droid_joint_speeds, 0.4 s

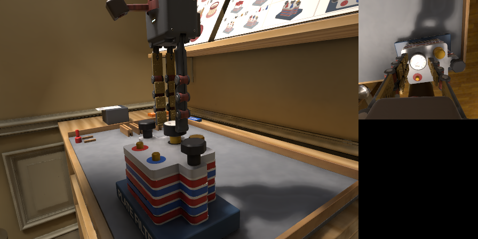R joints -3 14 47 99 0 20 0, 483 26 175, -1 0 -100, 4 -100 0, 45. Torso joints 426. Camera 350 -313 252, 38 90 -23, 92 -39 -4

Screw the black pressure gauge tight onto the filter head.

[-0.01, 0.00, 0.00, 0.00, -0.03, 0.00, -0.10, 0.74, 0.000]
